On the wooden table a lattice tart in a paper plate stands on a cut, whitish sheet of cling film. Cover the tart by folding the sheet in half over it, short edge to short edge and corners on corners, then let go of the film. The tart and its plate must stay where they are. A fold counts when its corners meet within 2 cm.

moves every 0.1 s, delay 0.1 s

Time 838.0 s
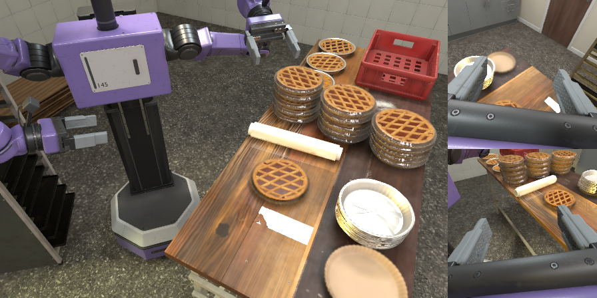C544 R420626402583525551555484418094e319578427 L532593431524529407403505476094e530637540

hold
R501500499
R505499496499502499500
R512498491498504498500
R521497484497507497500
R530496477495510496500e511505491
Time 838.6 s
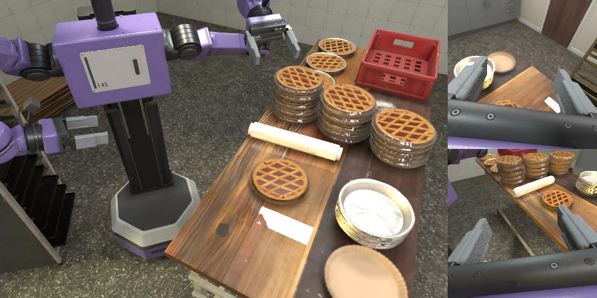C544 R423626400584524548552482417094e321578426 L532593431524529407403505476094e530637540

R538495470494514495500e513507488
R545493463493517494500e515510486
R550492458492520493500e520511485
R554491453492523493500e522514483
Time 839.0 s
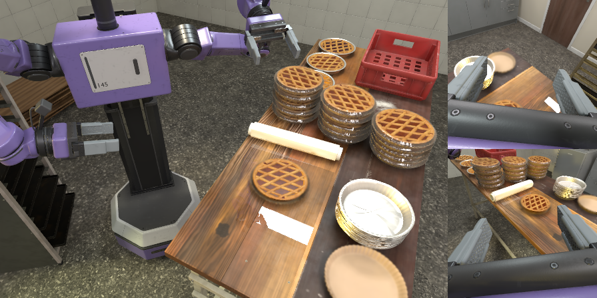C544 R436624389592522532537473411094e327581421 L532593431524529407403505476094e530637540

R555492449492525494500e524516483
R553494446493527496500e526520482
R549497446495529498500e527523482
R545502447497530500500
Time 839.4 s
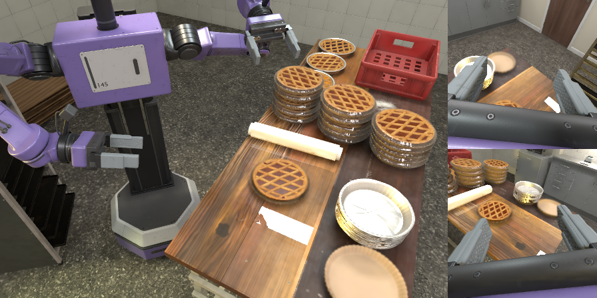C544 R456621372599517502508463407094e337587415 L532593431524529407403505476094e530637540

R538508449500530502500
R531516453504529505500
R523524459508528508500
R516532466512526511500e526535489
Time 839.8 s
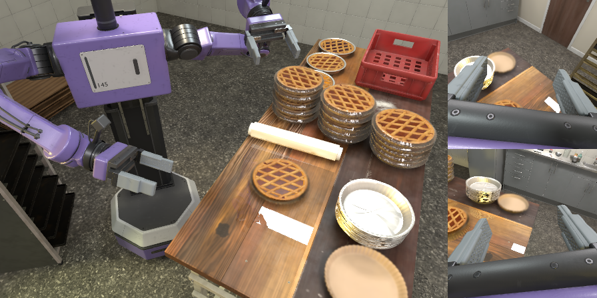C544 R469625354593521468477464410094e347597410 L532593431524529407403505476094e530637540

R510540475515523513500e525536491
R505545485519519514500e524536493
R502548495521515515500e522533496
R499548503522511514500e519530498
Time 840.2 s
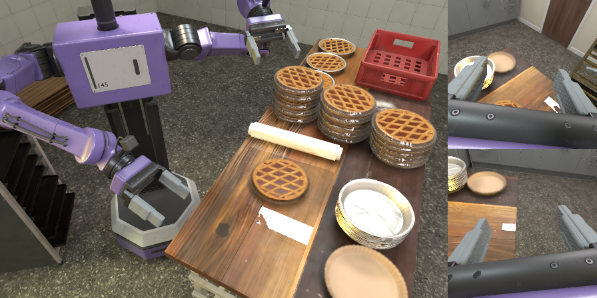C544 R473639346577542452458475413094e356609407 L532593431524529407403505476094e530637540

R497546510521507513500e517526499
R497541515520505512500e515522501
R497534517518503510500e513520501
R497527517515501508500e510515501
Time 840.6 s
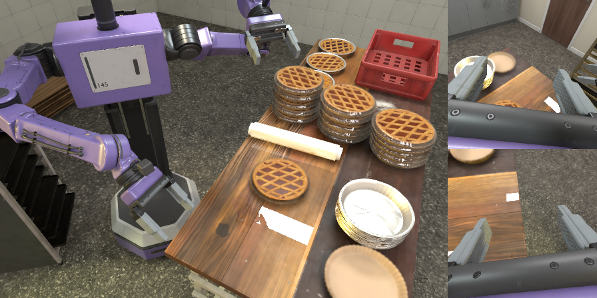C544 R472655350564565459453491412094e361618407 L532593431524529407403505476094e530637540

R498520514512500505500e506512501
R498512509507500503500
R499506504504500502500
hold
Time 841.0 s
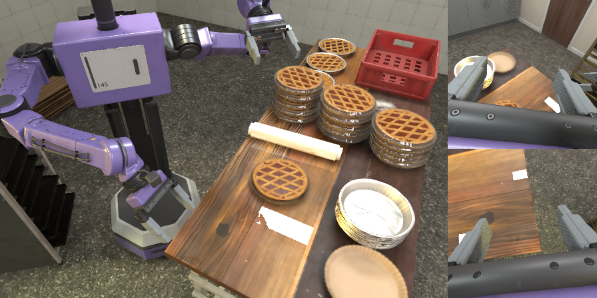C544 R472661354559574468453500412094e363621407 L532593431524529407403505476094e530637540

hold
hold
R500500500500500500460 L498501488501498501494
R500500500500500500460 L496504474503496502486
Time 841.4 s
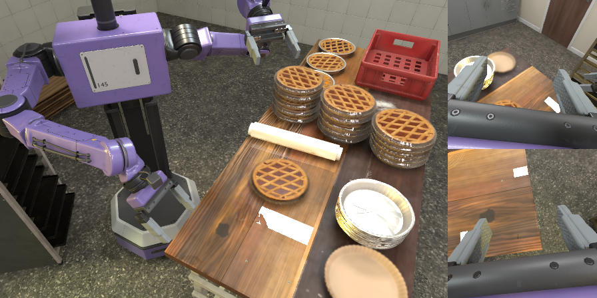C544 R472662354559575469453500412093e363621407 L532593431524529407403505476094e530636540

R500500500500500500460 L493509456505494503500
R500500500500500500476 L491513446506493503492
L490517441506492504500
L490520441505492504493
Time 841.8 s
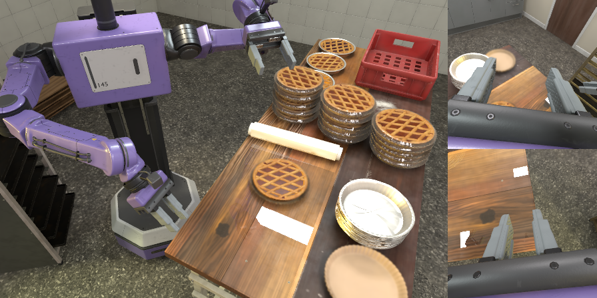C544 R472662354559575469453500412030e364620407 L530597416530535411405503469072e534620531

L491522442505493504500
L491524442505493503492
L491526443505493503500
L490528443505493503493
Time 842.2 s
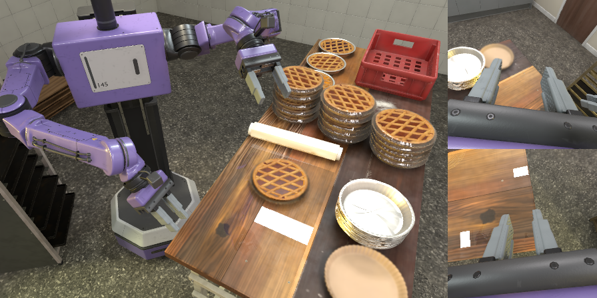C544 R472662355559575469453500412030e364620407 L527604395536543417408501461057e534603514

L490528444505493504500
L491529444505493504492
L491530445505493504500
L491531446505492504500
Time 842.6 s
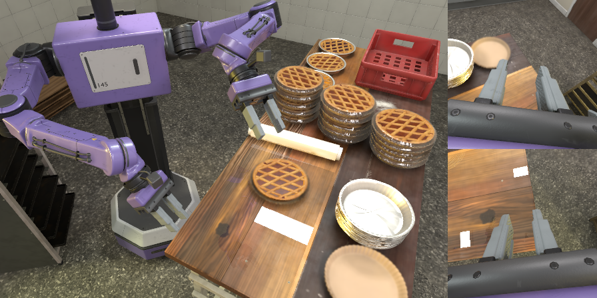C544 R472662354559575469453500412030e363620407 L524615375541550423412499453042e528593494

L490532446506492504500
L491532447506492504488
L491533447506492504500
R500500500499500499500 L491533448506491504500
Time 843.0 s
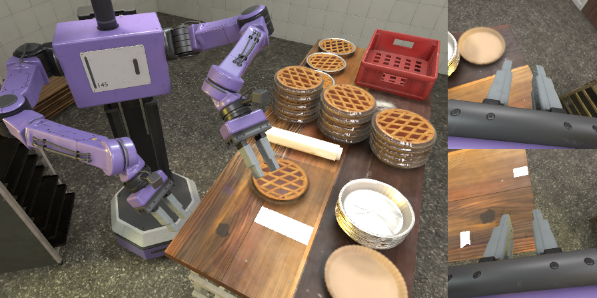C544 R472662354559575469453500412030e363620407 L521626356545558432417499444030e516593472

L491531451507491505500
L492528457507491505500
L494522467506491505500
L495516477505492504500
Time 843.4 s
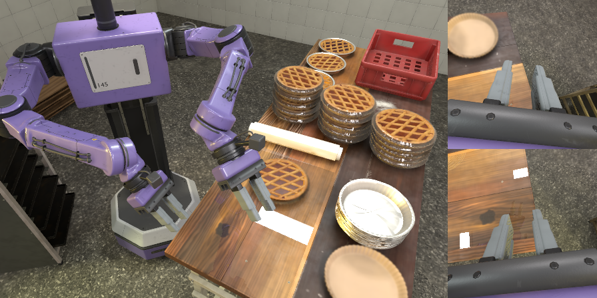C544 R472662354559574468453500412030e363621407 L518637339549566443424500435030e497602453

L497508488
L499503495
L501500499500499500500
hold
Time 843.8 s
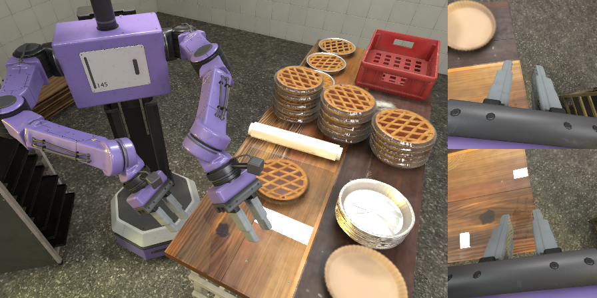C544 R472662354559574468453500412030e363621407 L517640335550569448428500431030e488607447

hold
hold
hold
R500503500e501504500 L500503501e501505500
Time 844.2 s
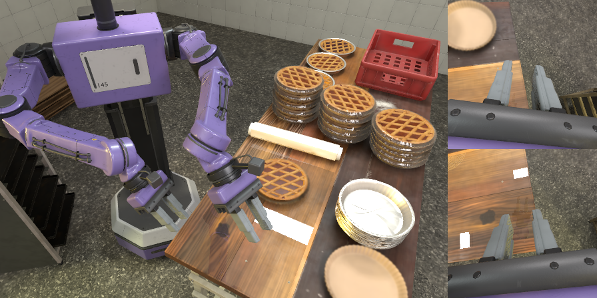C544 R472662354559574468453500412030e363621407 L517640335550569448428500430030e488607447

R500510500e501511500 L500510501e501512500
R500520500e501520500 L500520500e501521500
R500527500e500525500 L500527499e502524500
R500528500e500525500 L500528499e502523500
